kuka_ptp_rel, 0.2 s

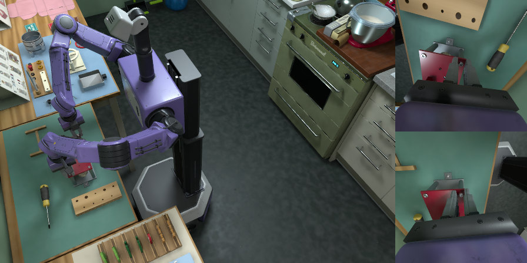R joints 131 25 52 118 -42 -71 -5, 398 -70 105, 0 0 -100, -99 -14 0, 18. L joints 129 27 47 105 -39 -74 -10, 482 119 105, 0 0 -100, 100 4 0, 18. Torso joints 736. Base. Camera 318 988 1309, -28 -54 -79, -90 44 1

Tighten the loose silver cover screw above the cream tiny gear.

R: PTP_REL {A1 -4.18, A2 2.26, A3 3.94, A4 -0.02, A5 -2.13, A6 -4.31, A7 -18.99}
L: PTP_REL {A1 3.29, A2 -3.22, A3 -4.32, A4 0.10, A5 3.54, A6 3.96, A7 18.67}
